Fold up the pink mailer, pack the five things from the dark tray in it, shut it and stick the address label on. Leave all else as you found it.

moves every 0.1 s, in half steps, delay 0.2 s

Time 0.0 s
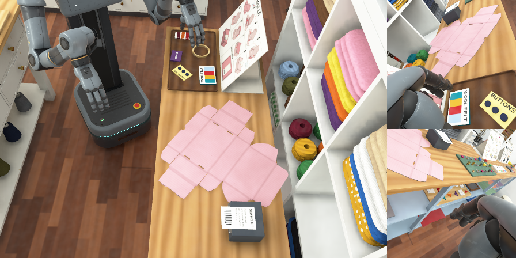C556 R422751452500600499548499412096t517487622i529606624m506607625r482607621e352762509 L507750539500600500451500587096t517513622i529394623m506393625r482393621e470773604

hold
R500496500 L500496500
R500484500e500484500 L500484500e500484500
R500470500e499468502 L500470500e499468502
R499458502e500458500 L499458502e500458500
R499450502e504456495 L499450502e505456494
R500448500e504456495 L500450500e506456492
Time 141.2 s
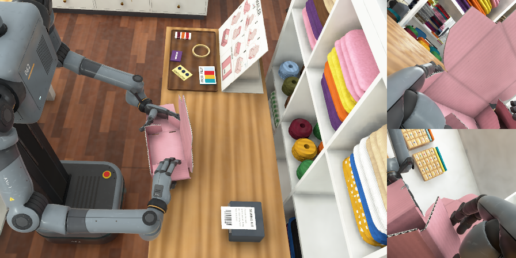C556 R495770383547557567486429569067t516506624i528590625m506589625r484587621e395734332 L483781435516508402401502484096t517537606i532369606m506369607r479369604e374745500

R508518525464492507500t503510500i499493500m500498500
R509518520458494504500t503511500i499493500m500498500
R509518520453494503500t504513499i499491500m500496499r500498500 Lt500499501i499503502
R509518518453494503500t503514499i499491500m500495499r500497500
R507518513457498499500t503515499i499490500m500494500r500497500 Li499504502
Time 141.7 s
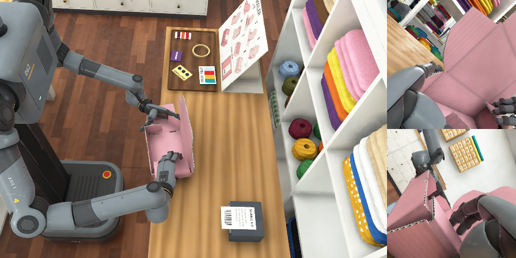C556 R497775389540579547484456588061t516509624i527588625m506587625r484584621e401728327 L483781435516508402401501484096t518537606i532369606m506369607r479369604e374745500

R504520508461500497500t502515499i499490500m500493500r500497500 L497512497t499499501
R503520503465502495500t502516499i499489500m500492500r500497500 Lr500501501
R503514500470502496500t502516498i499489499m500493499r500496500 L498512496
R504512498475500495500t503516498i499488499m500492499r500496500
R505510497480500496500t503517497i499487498m500491498r500496500
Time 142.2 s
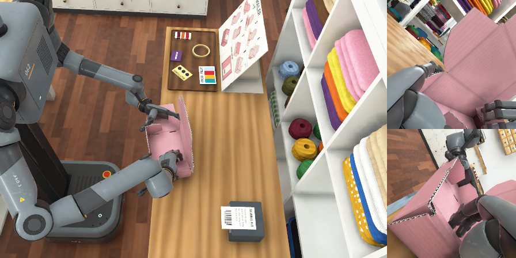C556 R497779390542590515482492598048t516517623i527582625m506582624r485579621e406722323 L483781435516507402401501484096t517536607i532371606m506369607r480369604e374745500

R505508494486502499500t503517497i499486498m500490499r500497500 Lt500500499
R505506491490502500500t503517497i499486498
R505502491 Li500501501
R505500491t503515497i499486498m500491498r500499500
R505498491504500501500t502517496i499483497m500488498r500496500
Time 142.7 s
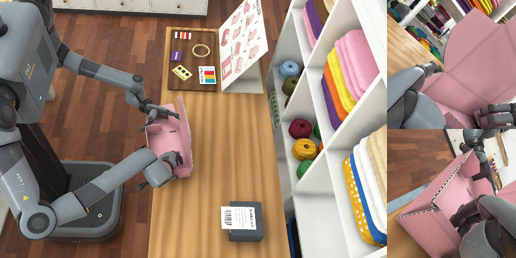C556 R497781389544590501482508598036t517525622i526578625m506578624r485575621e408721323 L483781435516507402401501484096t517537606i532371607m506369607r480370604e374745499

R503496493509500502500t501517495i499485497m500492499r501494500
R503496497512500502500t501516495i499489498m500494500r501493500
R501496498512500502500t501516494i499491498m500495499r501494500 Lr500500499
R502498501t501517494i499491498m500495499r500495500
Rt501517494i499490497m500495499r500495500
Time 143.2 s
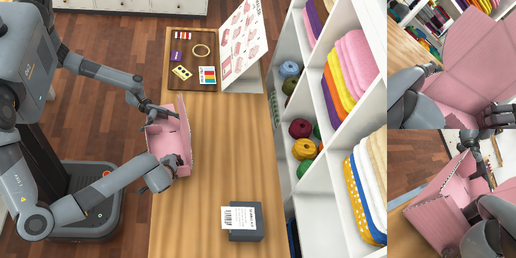C556 R498780386544590506483502598010t518537621i525562623m506565623r486568621e407721322 L483781435516507402401502484096t516537606i532370606m506369607r480370604e374745499

Rt502518493i499489496m500495499r500496500 Li500502502
Rt502520492i499488496m500494499r500496500
Rt502521491i499488495m500493498 Lt502500500r500499500
Rt503522490i499487495m500493498r500494498 Li499503503
Rt502518493i499490496m500494498r500495498 Lr500499500
Rt501506498i500497499m500498499r500499500
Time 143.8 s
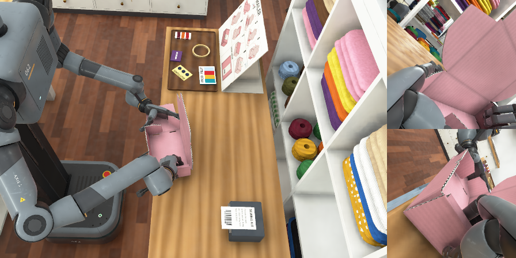C556 R498780386543590507482501598004t517539621i525559623m506560623r486561621e407721321 L483781435516507402401502484096t516537606i532369606m506369607r479369604e374745499

Rt500500499i500501500m500501500r500502500
Rt500499500i500502500m500502500r500503500
Rm500502500
R502500501 Li499504502
R503500500501500498500t500503499
R506502499504498483500t500504498 L500512497t502499500i499504502
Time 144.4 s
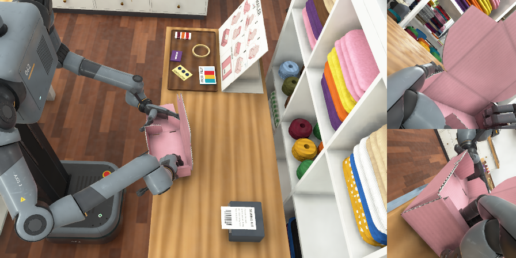C556 R498780387543590508482500598012t517534622i525562623m506563623r486564621e407721322 L483781435516507402401502484096t517537606i532369606m506369607r479369604e374745499

R509506502507498462500t500505498 L503512497
R510508503509500454500i500498499 L505512497
R511506506509498454500t500506498 L505512497t502500500i500502502r500501500
R512508507509498454500i500498500m500499500 L505512497
R512510507510498456500t499507498i500498500
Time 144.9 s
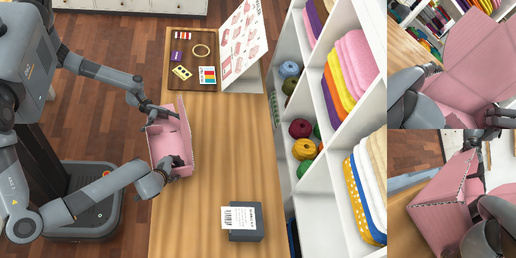C556 R500781387562577512481500598011t517535622i525562623m506563623r486564621e399723321 L484781435517507402401502483096t517536606i532371606m506369607r479368603e374745499

R509516505504500473500 Lr500501501
R505518504500500490500t499508497 Lr500502502
R502526504t499509497 Lt500500499
R503530503t499498501i500504501m500500501r500496499
R503530503t500495502m500498502r501494499 Lt499501499r500502502
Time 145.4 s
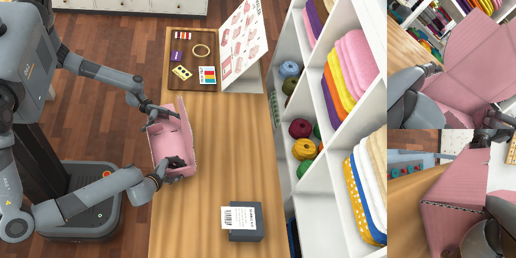C556 R502782388582555516481500598011t517534622i525561623m506562623r486564621e392727323 L484781435518507402402502482096t519537607i532370606m506369607r479368603e374745498

Rt501495502i500504501m500497501
Rt501499501m500501500r500499500 Lt499502498r500502502
Rt502514496i500494498m500498498
Rt503527490i499486496m500494497 Lt499501499i499502502
Rt505535484i499482494m500490496 Lr500502502
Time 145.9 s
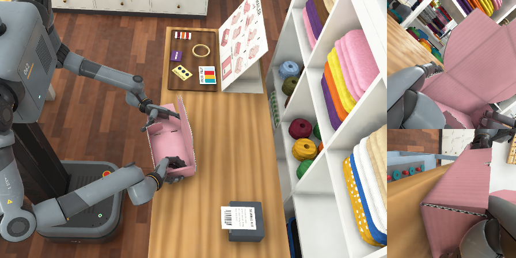C556 R502783388581557515481501598017t516530624i525565624m506562625r486559621e393727323 L484781435518506402402501482096t518537606i532370606m506369607r479369604e375745498

Lt499500500
Rt505532485i499489496m500494498r500498500
Rm500494498 Lr500503502
Rt504532484r500498500
R502526501
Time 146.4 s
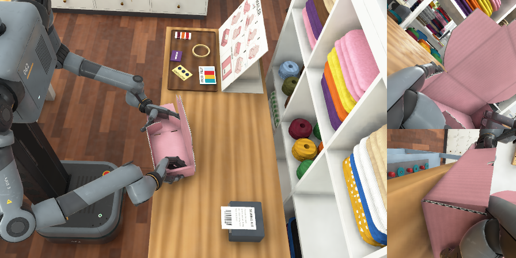C556 R502782388582555513481505598004t517535623i524555622m506556622r486558621e393727323 L484781435518506402402502482096t517537606i532370607m506369607r479369604e374746498

R502516501 L501510496
R499508502512500502500 L501504496
R490508502513506500500 L501504498493510499500i499502501
R479506504508510496500i499489495r500495498e469506500 L502504501494516501500
R469506506504510495500 L502504504494520501500
R470506509504512495500 L503504505494520501500
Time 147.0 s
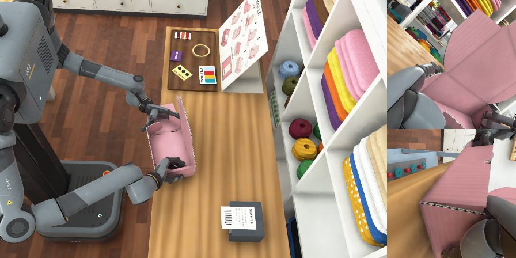C556 R502782387581557512485501599003t517536622i524555622m506556623r486558621e391727323 L484781435516505401401502484096t517537606i532371607m506369607r480370604e374746498

R470506512504512495500 L503506505496518499500
R470506512503512497500 L503506505497518500500r500499500
R470506512503514497500 L503506503497518500500r500499499
R474506510503514497500 L503506503497516500500i500500499r500499499
R482506509503508497500 L502506501496510502500r500499499
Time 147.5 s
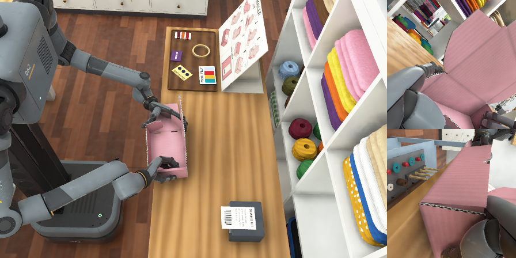C556 R495782387583556501498501600003t517535622i524555622m506556623r487557621e378733329 L484780436502505400400501498096t517537606i532372607m506369607r480371605e381745502

Rt506532484 L502506501i500499500r500499499
Rm500493496 Li500499500
Lt501500500i500499500r500499499
Rt505530486i499491496m500494497r500496499
R498508506t504523491i500495498m500496499r500497499 L504508498496500502500
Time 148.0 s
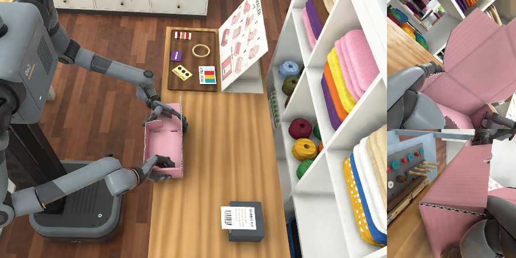C556 R492782387583555496505501600003t517535622i524555622m506556623r487557621e371737335 L484780437496505400400502504096t516537606i532371606m506369607r480370604e384745504

R499512504t503519493i500497499m500497499r500498499 L505510497496496502500r500499499
Rt503516494i500499499m500498499 L507512495496496502500
R499512504t503514495i500501500m500499499 L505514494494494501500r500498499
Rt503513496r500499500 L506514492494492501500
Rt502511497i500501501m500499500 L506516492
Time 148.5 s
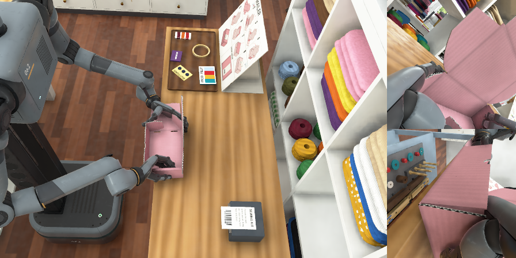C556 R492782387583555496505500600005t517534623i524556622m506557623r487557621e371737335 L485781437498506400400501502096t518537606i532370606m506369607r480370604e384745503

Rt502511497 L505514491492494501500r500499499
R499512504t502511497i500501500m500499500 Lt498499500
Ri500501500
Rt502511497 Lt497499500
Rm500500499
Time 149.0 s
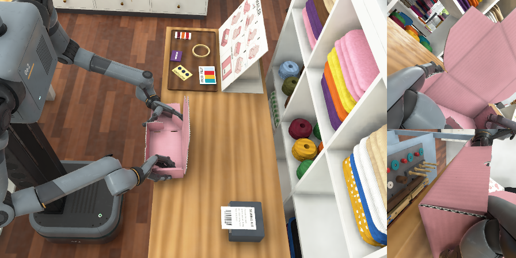C556 R492782388583555496505500600007t517533623i524557623m506557624r487557621e371737335 L485781437499507400400501501096t519538606i532370606m506369607r479369604e384745503

Rt501505499m500500499r500499500 Lr500500499
Rt500501500m500499500r500499500 Lt496499500
Rt500499500i500501500m500500501r500501500
Rt500499499i500502500m500501500r500502500
R500512500500500500500m500502500
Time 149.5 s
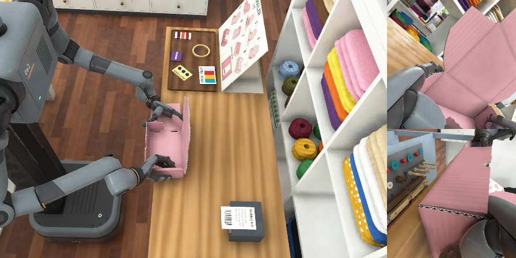C556 R492783388583555496504500600010t517531624i525558623m506558624r487557621e371737335 L485781437499507400400501501096t518537606i532370606m506369607r480370604e384745503

Rr500502500 Lt496499500r500498499
R503508500
R506502499t501501500 Lt495498500
R511498499t501502500 Lt495498501
R516496500
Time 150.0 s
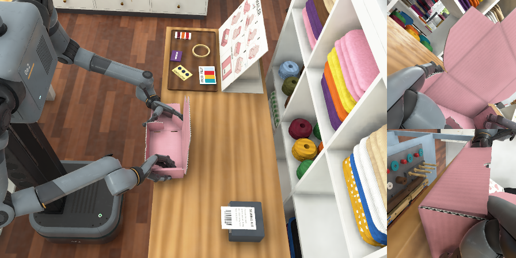C556 R491782388583555497504500600014t517529623i525561623m506560624r486560621e371737335 L486781437499507400400500501096t518537606i532370606m506369607r479369603e384745503

R516498503 Lt495498501
R517502504i500498499m500499499 Lr500501500
R516508503t500502500 Li499502501
R512516504 L498514496
R506524505 Lt499499501i499503502r500501501
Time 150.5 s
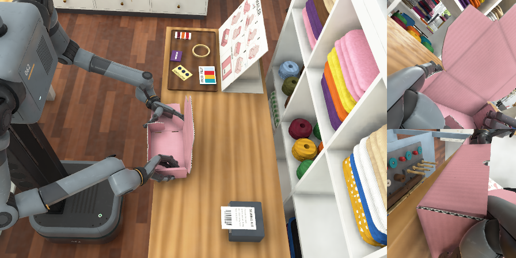C556 R495782388584554497504500600013t517530623i525560623m506560624r486560621e374737334 L486781436501507400400500499096t515537606i532368605m506369607r479368603e383745503

R505532504m500499500 Lt500499501
R505534504t501513496r500498500 Lt501499501i499503503
Rt503526490i499493498m500495498 Lr500501501
Rt505536483i499487495m500492496 Lt502500501i499504504r500501502
Rr500496498 Li499505504
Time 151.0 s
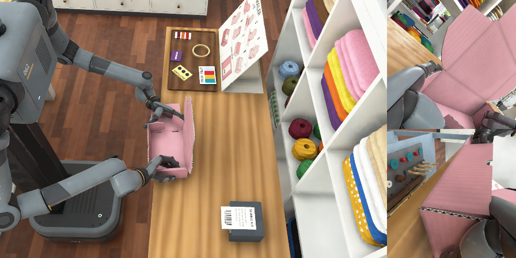C556 R495783388583556498503500600010t516532623i525559622m506560623r486559621e377736333 L486781436501507400400501499096t514536606i532368605m506369607r479369603e384745503

Rm500493497 Lt502500500
Rm500495498 Li499505504
Rt506531485r500495498 Li499505504
Lt501500500
Lr500501500
R504522508t503517494i500496498m500497499r500498499 Lt502500500i499505503
R504516508t500501500i500500501m500500501r500501500 Lr500500499
R503512505t500499500i500501500m500501500 Li499505503
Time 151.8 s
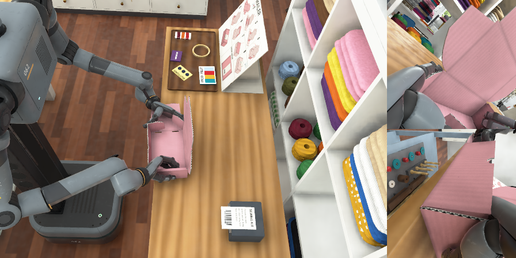C556 R495784387582557496505501600004t515536622i524555621m506557622r486558621e376737335 L486781436502507400400501498096t516537606i532369606m506369607r480370605e383745503

R503512505t500499500i500502500m500502500r500502500 Lr500499499
R499498504t500502499i500500499m500500499r500501500 L498512496
R490472502t500502499i500501500m500501500r500501500 Li499504503
R487446503501500506500t501494499i501507501m500507500r499508500 Lr500499499
R484436500499494527500t501487500i502517503m500514502r499510500
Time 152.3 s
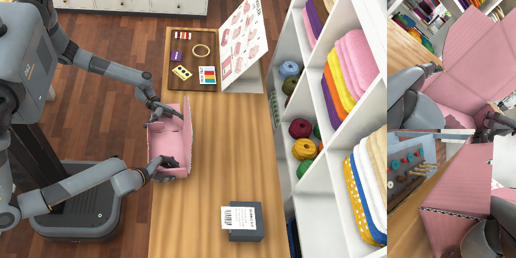C556 R495783387582557497503500600009t515531623i524557621m506558622r486560621e376736333 L486781436502508400400501498096t517537606i532371606m506369607r480370604e383745503

R486438499498488547500t502480500i502525502m500517502r499514500e554472459 Lt501499500
R490444500499484561500t502478500i503528501m500518502r499516500e587464457 Li499502502r500499500
R496454517498486563500t501488500i501514500r499513500e603472478
R499472548496490556500t500498500i500502500 Li499501501
R503494572495496547500t499503501i500495501
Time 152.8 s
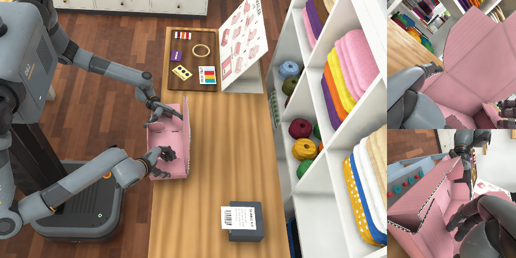C556 R490768388562578503496500600053t517511623i527584625m506577625r485576621e384731326 L486781436502508400400501498096t517537606i532372607m506369607r479369603e383745503

R506512582497498542500i500495501
R511538563498500534500t500502500i500497500 L498502509493498499500
R515568533498500524500 L497482529501498498500i500501501r500501500e485492524
R514580511499500514500 L497464554514494499500e476478561
R509570505500500510500 L494462577528490500500t499501499i500499499e473458594
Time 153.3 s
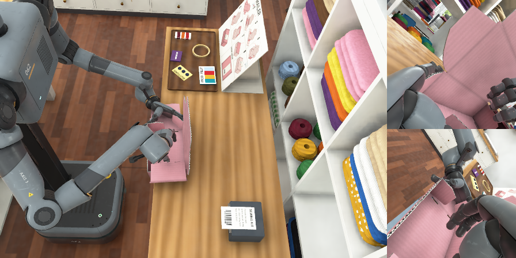C556 R490769405524597502491500600058t517509624i527584625m506583625r484583621e409730334 L486781437502508400400500498096t518537606i532371607m506369607r479369604e382744504

R505554504501500506500 L491470581536490501500i500498499
R500538503 L495482566537492502500i500498499
R501530498500500500500 L500490554537494502500i500499499
R503520497 L503492544540498502500t500501499e489474530
Rr500501500 L504500537544500503500
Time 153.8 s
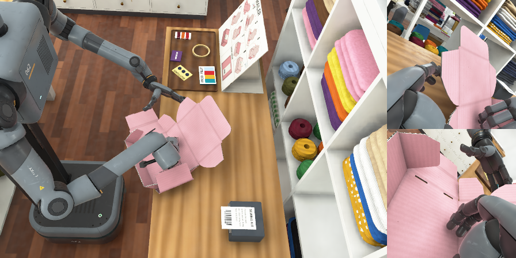C556 R492786407515599502491500600056t517510623i527583625m506583625r484583621e413732340 L485774455508535407400501491096t517536607i532370607m506369607r480369604e378732528

L506506533542498503500
L508506519524496502500
R501518496t500499501 L506504505509498502500
Ri500501501
hold
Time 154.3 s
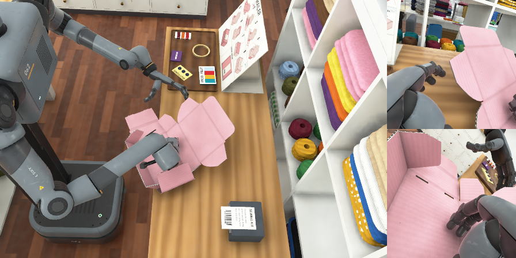C556 R492786407515599503491499600056t517510623i527583624m506583625r484584621e413732340 L485774465509564424400502490096t517536607i532370606m506369607r480369604e374730529

hold
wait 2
Ri500502500 L504500498
hold
hold
Rt500498499
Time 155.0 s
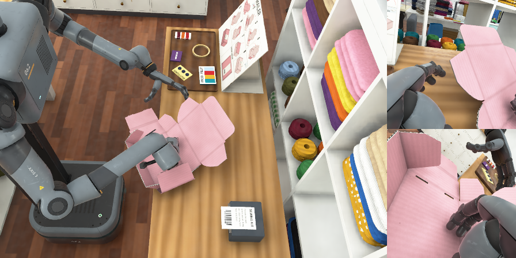C556 R492786407515599503491499600056t517510624i527583625m506583625r484584621e413732340 L485774465508565424400501490096t517536607i532370606m506369607r480369604e374731529

Lt500500501i500502502m500500501
Lt500495505i499508508m500504505r500502503
Lt499487510i498514513m500508509r501508508
Lt500481512i498519513m500518513r501512511
Ri500502501 Lt500483509i498517509m500519512r502520514
Rt499498501 Lt500489505i499511505m500515508
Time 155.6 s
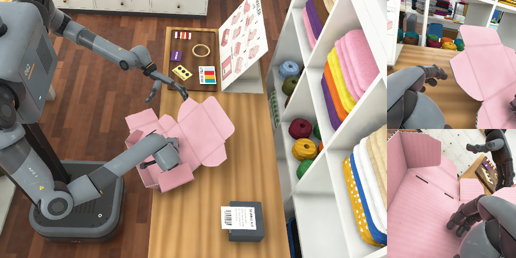C556 R492786407515599503491498600056t517510623i527583625m506583625r484584621e413732340 L485774465508565424400501490096t517533610i531375611m506371610r480371605e374731529

Lr501510505
Lr500504502
Ri500503500 Lt500497501i500501500m500504500r500504501
Rt500498500 L493502497504504498500i500501500m500503500
L478500492510512498500t500496501r500501500
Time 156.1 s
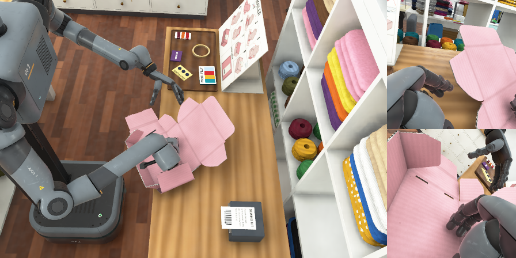C556 R492786407515599503491498600057t517510624i527583625m506583625r484584621e413732340 L485774465508565424400502490096t517513622i529395624m506393624r482392621e374731529

L469500490514516496500t500497501i500498499m500503500r500504500
L468500489514516496500t500496501i500498499m500502500r500500499
L466500488514516496500t500495501i500499499r500505500
L466500488514516496500t500489502i500501500m500502501r501506500
Ri500503500 L466500488514516496500t500496500i500498498m500504500r500503500
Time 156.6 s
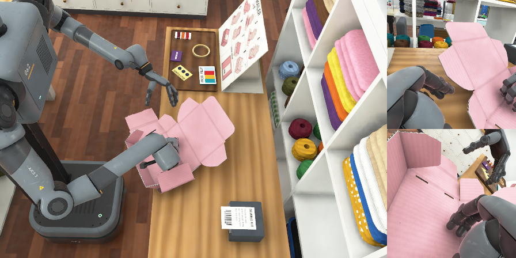C556 R492786407515599503491499600057t517510624i527583625m506583625r484584621e413732340 L480774463504570429400505499093t517509623i528401626m506397624r482397621e372728532

L468500489514516496500i500498498m500505500r500505500
L468498489514516496500t500500499m500505500r500505500
L469498488515516497500t500498499i500500498m500505500
L467500486515516497500t500496500i500502499m500505500r500505500
L466500488514516496500t499496500i500505500m500505500r500504500
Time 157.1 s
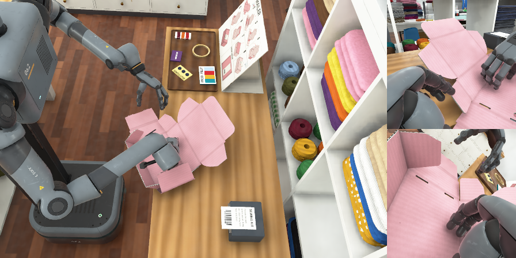C556 R492786407515599503491499600057t517510624i527583625m506583625r484584621e413732340 L468773460497580440402509517082t517501624i528404625m506403624r483404621e369723536

L466500488514514496500t499496500i499506500m500505500r500505500
Rt500498499i500503500 L466502488514516496500t500496500i499506500m500505500r500504500
L463504488515520494500t500496500i499505500m500505500r500504500
L459508487516526493500t500493500m500502500
L449514484521542486500t500499500i500501500r500501500
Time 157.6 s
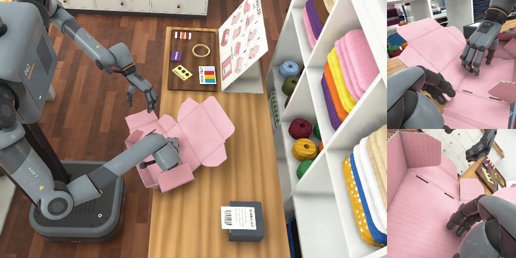C556 R492786407515599503491499600057t517510624i527583625m506583625r484584621e413732340 L459773458494587451405510530070t517496623i528409625m506410624r484411621e366720538

L437522482525558482500i500501500m500501500
Rt500498501 L434526483528568481500t500502500i500501500
Ri500503501 L434528483529570480500
L440528482529572480500
L443528482528570481500
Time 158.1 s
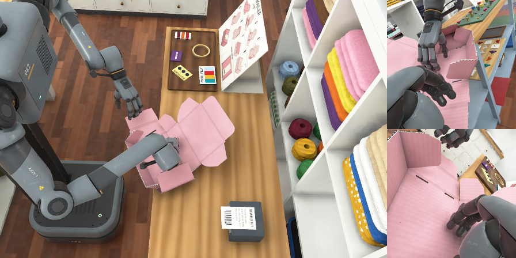C556 R492786407515599503491498600057t517510623i527584624m506583625r484584621e413732340 L444777454491596473426512566063t517493623i527413625m506413624r484413621e372711546

Rt500499500 L463540488521554486500
L490558497512532492500
R500514497 L515554507
R501510498 L533536517500504500500
R501508498497508500500 L543518527499504502500
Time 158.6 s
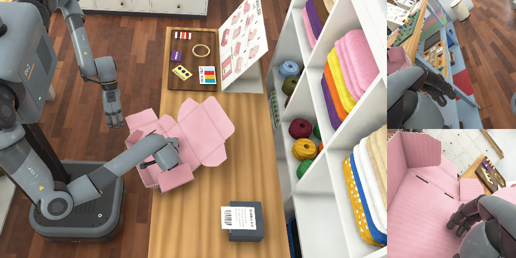C556 R492786407515599503491498600057t517510624i527584625m506583625r484584621e413732340 L430788451501600500478500597063t517493623i527414625m506414624r484413621e383711546

R502508501497518500500 L544506538499508502500
R500508503497522500500t500501500 L543500545502510501500
R499508504497524500500i500501500 L543500545502510501500
R499508504497524500500 L546500542500512500500
R499506504497524500500i500499500 L547498541500512500500
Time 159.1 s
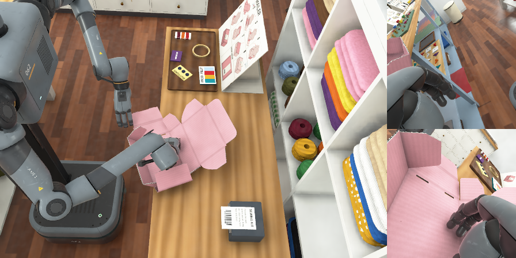C556 R492786407515599501502499600059t517509624i527586625m506583625r484584621e411733340 L440793459501600500485500599063t517493623i527414625m506414624r484414621e393705548

R500506503497522500500t500502500i500501500 L547498538502510501500
R500506503497524500500t501507500i500497500m500498500 L548498536500510503500
R500506503498524499500t501512499i500494500m500497499 L549498535499512502500
R502506504498524499500t500498500i500496500m500501500 L550498533500512500500r500501500
R500506503497524500500t500494500m500502500 L551500529502512501500
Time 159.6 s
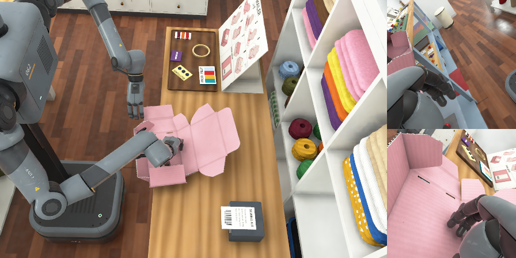C556 R493786408515599498524499597057t517512624i527587625m506583625r484584621e406736342 L451793469501600500496500600063t517493623i527414625m506414624r484413621e402698549

R500506503499524502500t500491500i500499500 L553498527502512501500
R500510503499516502500t500496500 L533480514
R500512500t500499500 L507454498
R497514497 L509438476500500500500
Rt500501500 L530436457
